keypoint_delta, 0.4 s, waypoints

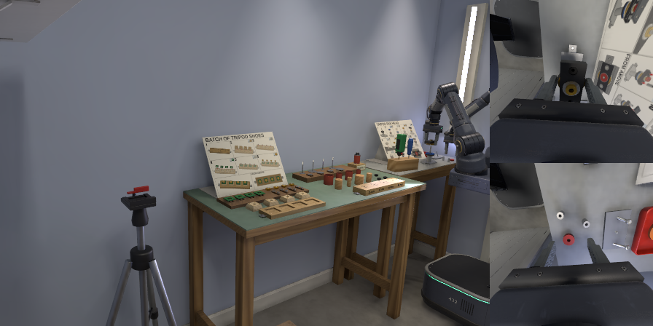R 1447 494 2500, 0 100 0, -55 0 84, 62. L 1254 409 2424, -1 100 0, -56 0 83, 56. Base. Camera 548, 0 23 97, 100 -2 0

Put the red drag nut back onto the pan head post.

R509507497500500500500500501 L508499504506500493494501511 B500500500
